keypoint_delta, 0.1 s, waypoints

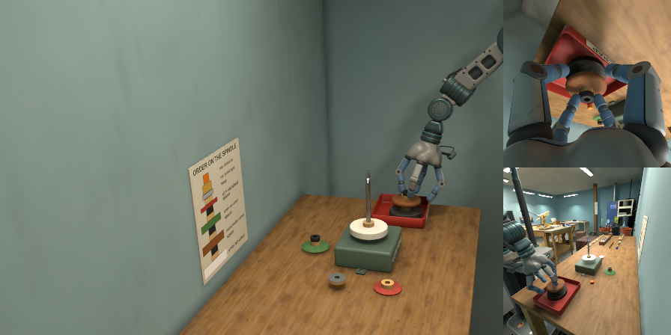R 452 639 1563, -33 94 -10, -43 -24 -87, 64, tips 0 -54 158, 54 0 158, 0 29 161, -30 0 161. Base. Camera 724, -3 32 95, 100 8 0

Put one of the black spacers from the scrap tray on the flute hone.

R499501499494496488507503514t500500500i500500500m500491497r509500497 B501500500
